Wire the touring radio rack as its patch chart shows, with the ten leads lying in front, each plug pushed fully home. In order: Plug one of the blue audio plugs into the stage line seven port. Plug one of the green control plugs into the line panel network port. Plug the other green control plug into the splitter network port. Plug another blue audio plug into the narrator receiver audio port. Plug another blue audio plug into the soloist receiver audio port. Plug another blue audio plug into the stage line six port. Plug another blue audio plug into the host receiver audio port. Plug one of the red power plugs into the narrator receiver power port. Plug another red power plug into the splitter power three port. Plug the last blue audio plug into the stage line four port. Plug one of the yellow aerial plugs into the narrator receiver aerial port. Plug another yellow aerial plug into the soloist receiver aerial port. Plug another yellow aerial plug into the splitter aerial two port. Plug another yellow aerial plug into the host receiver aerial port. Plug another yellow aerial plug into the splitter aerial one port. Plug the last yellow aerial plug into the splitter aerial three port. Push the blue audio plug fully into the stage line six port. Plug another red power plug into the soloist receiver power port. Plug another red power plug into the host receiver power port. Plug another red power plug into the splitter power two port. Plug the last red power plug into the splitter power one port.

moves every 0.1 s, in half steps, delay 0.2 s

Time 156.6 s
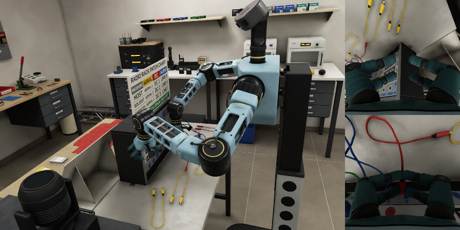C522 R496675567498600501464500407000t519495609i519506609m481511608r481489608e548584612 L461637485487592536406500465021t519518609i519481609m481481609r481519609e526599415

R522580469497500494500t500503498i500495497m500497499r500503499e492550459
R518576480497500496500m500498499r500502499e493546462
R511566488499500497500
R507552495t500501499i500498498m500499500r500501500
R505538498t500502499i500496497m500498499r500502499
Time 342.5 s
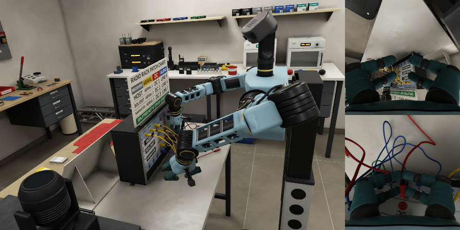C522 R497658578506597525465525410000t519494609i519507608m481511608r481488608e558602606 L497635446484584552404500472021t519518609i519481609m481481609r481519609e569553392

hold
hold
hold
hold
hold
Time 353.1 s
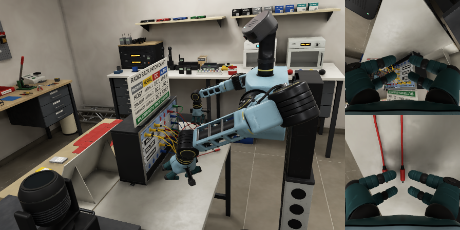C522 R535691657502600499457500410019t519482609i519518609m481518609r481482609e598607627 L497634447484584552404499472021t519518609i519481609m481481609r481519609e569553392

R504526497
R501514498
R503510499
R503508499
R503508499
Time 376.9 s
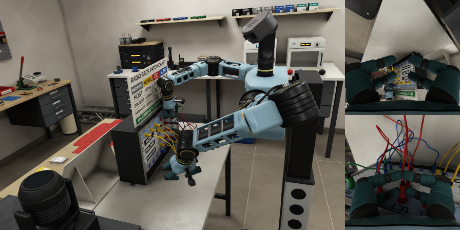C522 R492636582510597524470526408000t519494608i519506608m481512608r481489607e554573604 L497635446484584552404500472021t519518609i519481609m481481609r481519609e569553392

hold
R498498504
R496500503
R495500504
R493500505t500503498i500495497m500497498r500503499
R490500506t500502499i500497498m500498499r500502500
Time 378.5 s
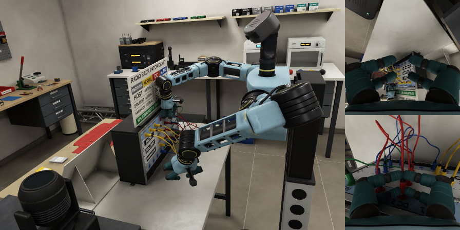C522 R489636582509597524470526408000t519494609i519507609m481511607r481490608e552574602 L498634446484584552404499472021t519518609i519481609m481481609r481519609e569553392

hold
R491504509
R508504502
R531504494500502500500
R571500477497510501500e533484541
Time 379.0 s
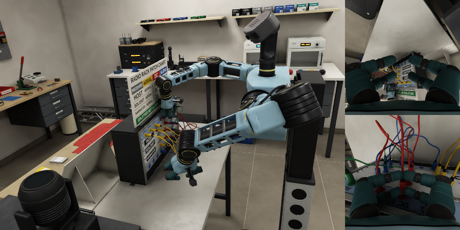C522 R490635582509597524470526408000t519494609i519507609m481511607r481490608e553574602 L498634446484584552404499472021t519518609i519481609m481481609r481519609e569553392

R610494462495522502500t500503498
R632488454494532503500
R636492455494540503500
R627508467491558504500
R619526478487578507500e566508554
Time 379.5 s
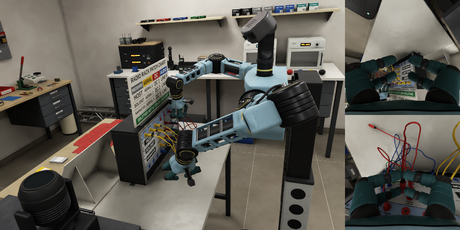C522 R509635575509597520455522414000t519494609i519507609m481510607r481491607e563571613 L497634446484584552404500472021t519518609i519481609m481481609r481519609e569553392

R609540489484594509500
R601550494484600512500i500495497m500498499r500502499
R592566498489610512500
R583582502493618512500t500504498
R570590506496620511500i500494496m500497498r500503498
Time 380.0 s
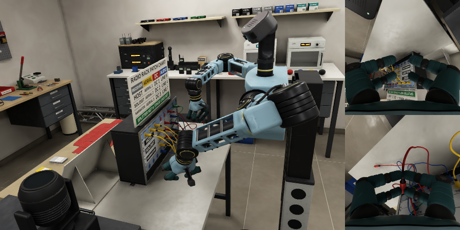C522 R532644572509600505410510458000t519494609i519507609m481510607r481491607e578575625 L497635446484584552404500472021t519518609i519481609m481481609r481519609e569553392

R560594512498618512500e558542523
R548602517500620509500t500504497i500493496e548542517 Le501502498
R539612521501622507500t500505497i500493495m500497499e534544509
R534622525501622507500t500504497i500494496m500500501r500501500
R530628528501614507500t500503498i500495497r500499501
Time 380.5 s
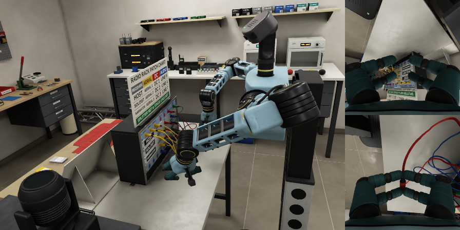C522 R543665575502600499410502544000t519494609i519507609m481507606r481493606e590585630 L497634446484584552404500472021t519518609i519481609m481481609r481519609e569553392

R526626523501592507500
R522618519499564506500
R515594510499536506500t500504498
R508570507r500501500
R504544502
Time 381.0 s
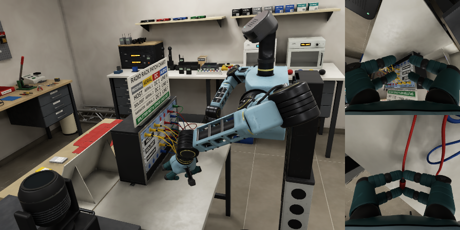C522 R548691579498600499454500589000t519494609i519507609m481508607r481492607e592597629 L497635447484584552404500472021t519518609i519481609m481481609r481519609e569553392

R502526501e490506497
R502514501i500494496
hold
R501510503
hold
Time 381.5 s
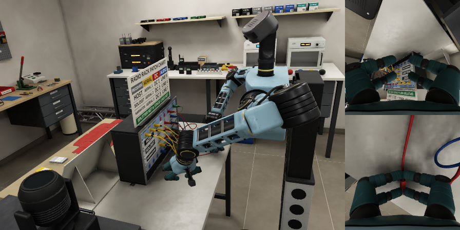C522 R548696579497600499456499590000t519495609i519507610m481509606r481492605e591599628 L497635446484584552404500472021t519518609i519481609m481481609r481519609e569553392

hold
R501504503
R501500503t500499499i500499498m500501502r500498503
Rt500493500i500505499m500505503r500494504
Rt500489500i500510500m500508503r500491504
R502500501t500490500i500509500r500491503
Rr500495501
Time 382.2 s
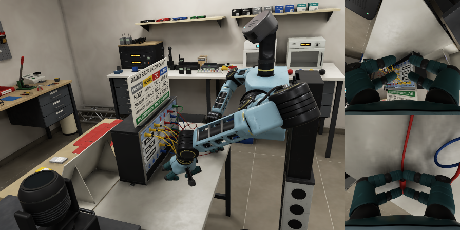C522 R548696579497600499456499590002t519491609i519509609m481511607r481490607e591599628 L497635446484584552404500472021t519518609i519481609m481481609r481519609e569553392

hold
hold
hold
hold
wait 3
R500500500
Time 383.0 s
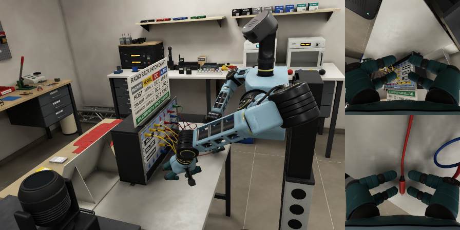C522 R548696579497600499456499590018t519483609i519517609m481517609r481483609e591599628 L497635446484584552404500472021t519518609i519481609m481481609r481519609e569553392

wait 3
R498504499
R496506498
R496508498
R498508499
R501508498
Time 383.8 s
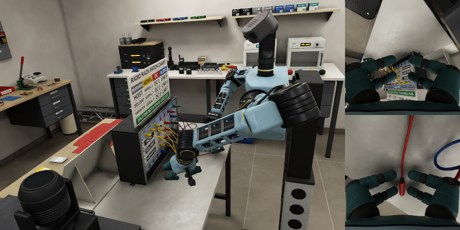C522 R547697579497600499455499590018t519483609i519517609m481517609r481483609e590599628 L497635446484584552404500472021t519518609i519481609m481481609r481519609e569553392

R503508499
hold
Rm500501501
Rm500501502r500499502
hold
Rr500498503
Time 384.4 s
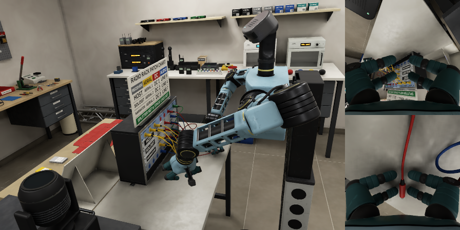C522 R547698579497600499455499590018t519483609i519517609m481516608r481484608e590600627 L497635446484584552404500472021t519518609i519481609m481481609r481519609e569553392

hold
Rt500499501m500501503
Rr500498503
Rt500505501i500495501m500496502r500503502
Rt500505500i500495500m500496501r500504501
Rt500505500i500495500m500496501r500504501
Rt500505500i500495500m500496501r500504501
Rt500505500i500495500m500501501r500499501
Rt500505500i500495500
Rt500505500i500495500
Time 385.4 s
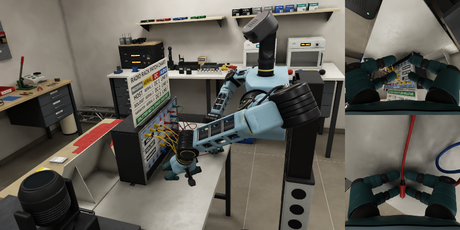C522 R547698579497600499455499590004t519490609i519511609m481512608r481488608e589600627 L497635446484584552404500472021t519518609i519481609m481481609r481519609e569553392

Rt500505500i500495500
Rt500501500i500499500m500500501r500500501
Rt500502498i500496497m500496499r500504499
Rt500504496i500493495m500493497r500507497
Rt500505496i500491494m500492496r500508496
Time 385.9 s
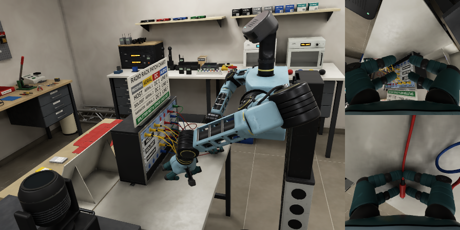C522 R547698579496600499455499590000t519494610i519508610m481513608r481487608e590600628 L497635446484584552404500472021t519518609i519481609m481481609r481519609e569553392

R504500502
R504488502
R502464501
R502436501500494500500
R501410498501482498500
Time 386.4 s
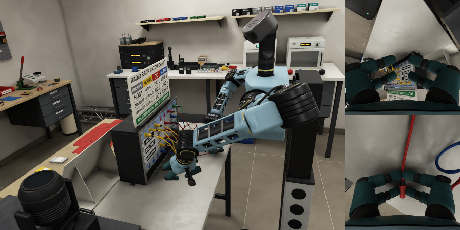C522 R547697579497600499455499590000t519494609i519507609m481512608r481489608e591599628 L497635446484584552404500472021t519518609i519481609m481481609r481519609e569553392

R499388497503464495500e512448511
R491376491501438494500e504442509
R483374482501412494500e486442501
R478378474499392493500e474444497
R474380472499382493500
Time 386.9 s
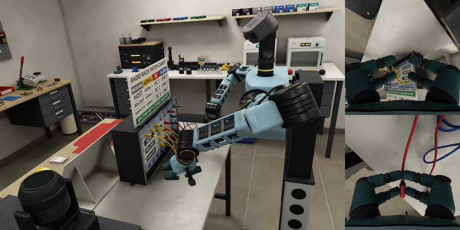C522 R546676578499600499435500576000t519494609i519507609m481512608r481489608e594589630 L497634446484584552404500472021t519518609i519481609m481481609r481519609e569553392

R466386475499378490500
R455394478498376487500
R443402483500376487500
R437408486501380485500e426454464
R426418494506384485500
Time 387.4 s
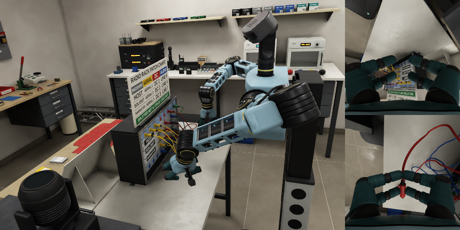C522 R539652573505600500400505500000t519494609i519507609m481512608r481489608e584578628 L497634446484584552404500472021t519518609i519481609m481481609r481519609e569553392

R411432500510388482500
R400448507513394484500
R395462513514404487500t500505496
R391476520515420494500e430484439
R389492528514438499500
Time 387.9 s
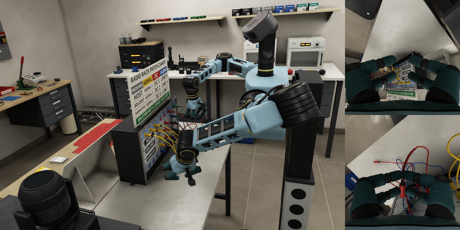C522 R521636573512598513435518427000t519494609i519506609m481512608r481489608e567572617 L497635446484584552404500472021t519518609i519481609m481481609r481519609e569553392

R399502531511458501500
R419510531507478504500
R445510525
R467508519
R483506511
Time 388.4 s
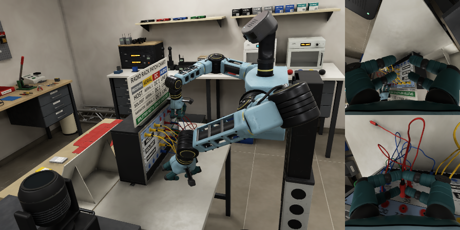C522 R499635578508597524466526410000t519494609i519506609m481512608r481489608e557572608 L497635446484584552404500472021t519518609i519481609m481481609r481519609e569553392

R493504508501500503500
R498502504
hold
hold
hold
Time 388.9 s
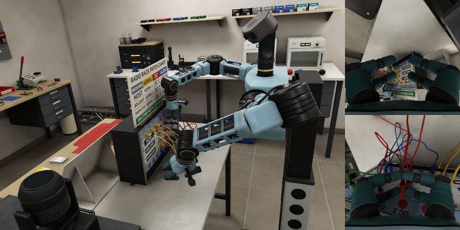C522 R495636580507597525466526410000t519494609i519506608m481512608r481489608e556573607 L497635446484584552404500472021t519518609i519481609m481481609r481519609e569553392

hold
hold
R504498502
R505498503
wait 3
R496498503499498497500
R489496503
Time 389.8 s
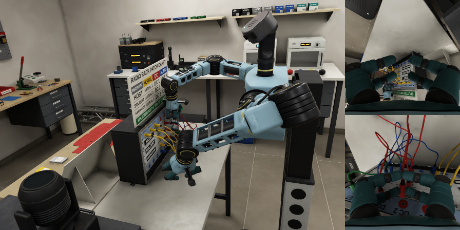C522 R496636580507597525466526410000t519494609i519506608m481512608r481489608e557573607 L497635446484584552404500472021t519518609i519481609m481481609r481519609e569553392

R485496506498498495500
R483496507
R487496507
R493496505
R498498504
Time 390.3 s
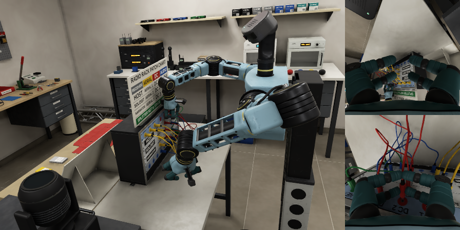C522 R492636581509597524467526409000t519494609i519506608m481512608r481489608e554573604 L497635446484584552404500472021t519518609i519481609m481481609r481519609e569553392

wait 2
R502498501
R501496503
R499496502
R499498502
R498498504
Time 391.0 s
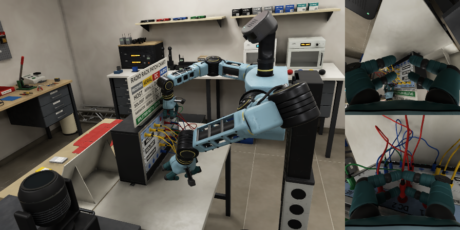C522 R491635582509597524467526409000t519494609i519506608m481512608r481489608e554573604 L497635446484584552404500472021t519518609i519481609m481481609r481519609e569553392

R498498504
R498498504
R499500502
hold
hold
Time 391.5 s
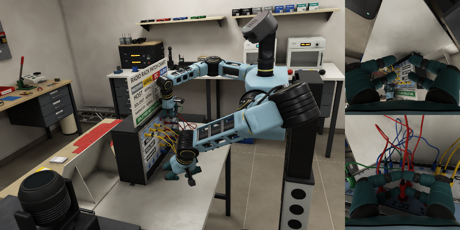C522 R491635582509597524467526409000t519494609i519506608m481512608r481489608e554573603 L497635446484584552404500472021t519518609i519481609m481481609r481519609e569553392

hold
hold
Rm500493495
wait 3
R503500504
R501502503
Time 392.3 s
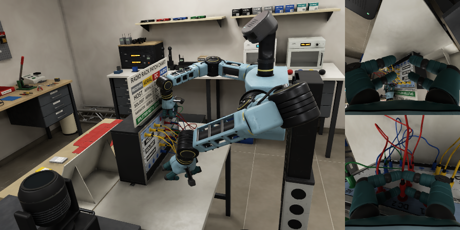C522 R491635582509597524467526409000t519494609i519506608m481512608r481489608e554574603 L497635446484584552404500472021t519518609i519481609m481481609r481519609e569553392

hold
hold
R498500504
hold
hold
hold
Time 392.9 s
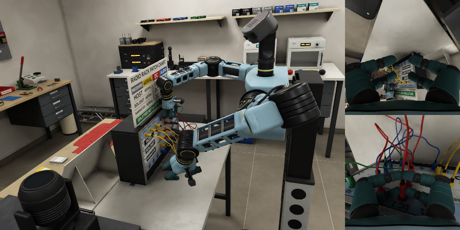C522 R490636582509597524467526409000t519494609i519506608m481512608r481489608e553574603 L497635446484584552404500472021t519518609i519481609m481481609r481519609e569553392

R498500504
R495500504
R493500505
R492500507
R489500508
R485500510
R485502510
